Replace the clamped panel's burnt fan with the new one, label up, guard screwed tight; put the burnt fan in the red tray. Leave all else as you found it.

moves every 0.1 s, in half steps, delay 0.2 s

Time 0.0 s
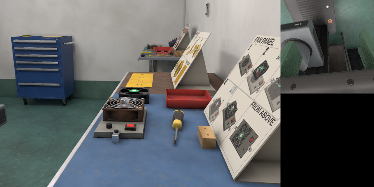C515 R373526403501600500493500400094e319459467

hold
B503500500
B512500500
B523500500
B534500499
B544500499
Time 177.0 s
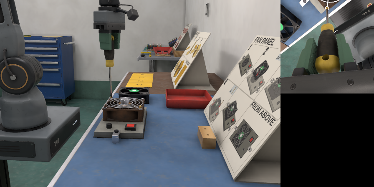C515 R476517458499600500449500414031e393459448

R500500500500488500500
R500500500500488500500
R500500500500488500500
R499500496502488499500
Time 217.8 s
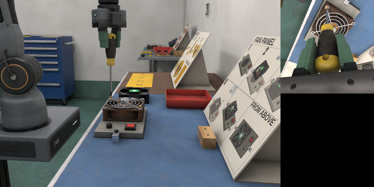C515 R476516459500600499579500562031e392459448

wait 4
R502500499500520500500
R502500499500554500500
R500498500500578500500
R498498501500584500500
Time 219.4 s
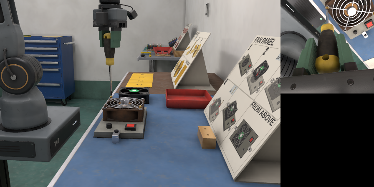C515 R477516459499600499581500441031e393459448

R500500500500586500500
R500500500500586500500
R500500500500588500500
R500498500500586500500
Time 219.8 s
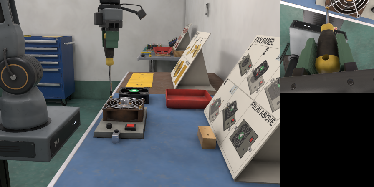C515 R477516458499600500530500404031e393459448

R500498500500586500500
R500500500500586500500
R500500500500584500500
R500500500500586500500
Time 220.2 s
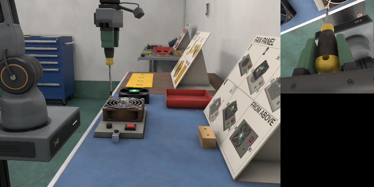C515 R477516458499600500466500406031e393459448

R500500500500568500500
R500500500500532500500
hold
hold
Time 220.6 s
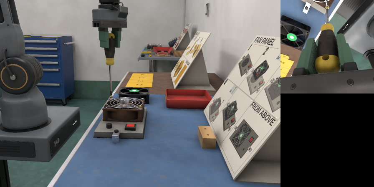C515 R476516458499600501419500441031e393459448

R500500500500500500500
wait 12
R499498498
hold
R501500497
hold
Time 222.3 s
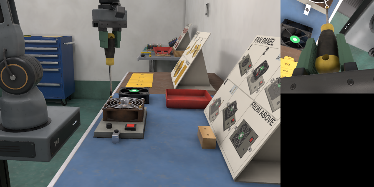C515 R476516458499600501417500444031e393459448

R499500498
hold
hold
hold
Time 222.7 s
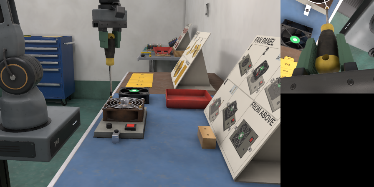C515 R476516458499600501417500444031e393459448

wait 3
R500502500
R501504502
R501506502
R500504500
R500504500
hold
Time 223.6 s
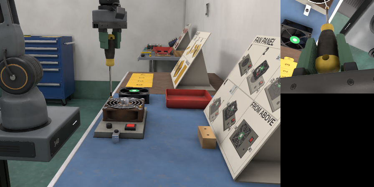C515 R476517458499600501417500444031e393459448

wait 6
R500506500
hold
hold
R500506500500488500500
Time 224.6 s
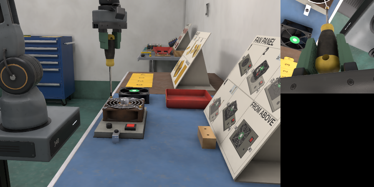C515 R476517458499600501417500444031e393459448

R500506500500468500500
R500506500500452500500
R500508500500446500500
R500508500500446500500
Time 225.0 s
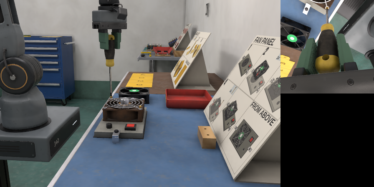C515 R476517458499600501424500435031e393459448

R500506500500444500500
R500506500500446500500
R500506500500446500500
R500508500500446500500
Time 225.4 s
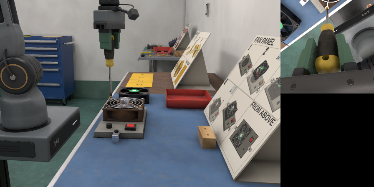C515 R476517458499600501455500411031e393459448

R500508500500444500500
R500506500500444500500
R499506498500446500500
R499506498500446500500
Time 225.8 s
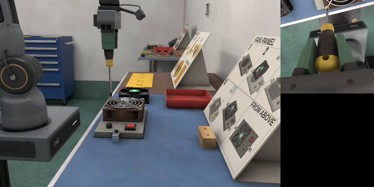C515 R476517458499600500493500400031e393459448

R499508498500446500500
R501508502498446501500
R501506502498446501500
R499506498500446500500
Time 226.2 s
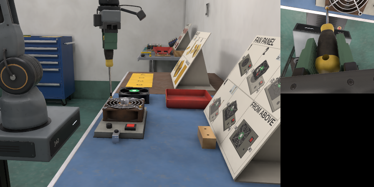C515 R476517458499600500533500406031e393459448

R500508500500444500500
R500506500500446500500
R504508500499446503500
R504508499501446502500
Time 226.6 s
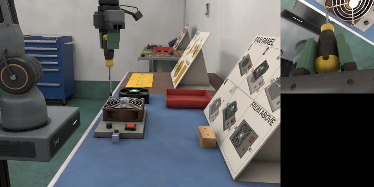C515 R476517458500600500567500426031e393459448

R500506500500444500500
R498506501499446498500
R500508500500446500500
R500508500500444500500
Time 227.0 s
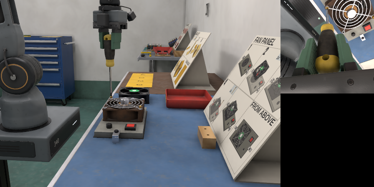C515 R477517458499600499591500458031e393459448

R500506500500444500500
R500506500500446500500
R504508499501446502500
R500508500500446500500
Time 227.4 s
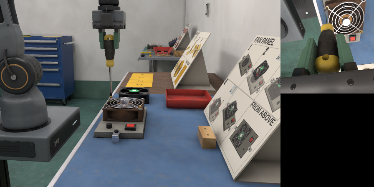C515 R476517459500600499600500497031e393459448

R500508500500446500500
R500506500500446500500
R500508500500446500500
R500502500500460500500
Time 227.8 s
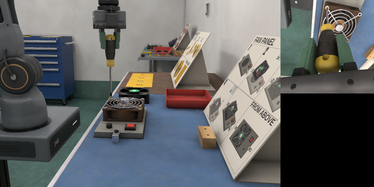C515 R476517459500600499593500536031e392459448

R500498500
R504496499501502502500
R500496500500510500500
hold
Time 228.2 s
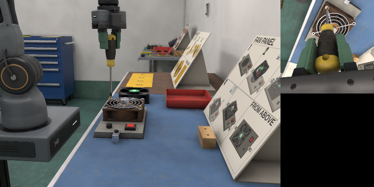C515 R476517459500600499580500560031e392459448

R498496501
R500496500
R502496499
R500496500
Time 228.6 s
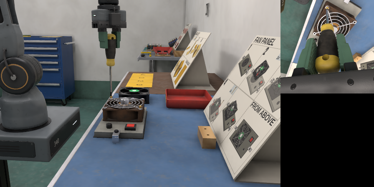C515 R476516459500600499583500556031e392459448

R500498500500502500500
hold
hold
hold
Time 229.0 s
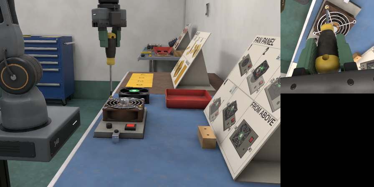C515 R476516459500600499583500556031e392459448

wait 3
R500498500500506500500
R500498500500536500500
R500500500500568500500
R500500500500582500500
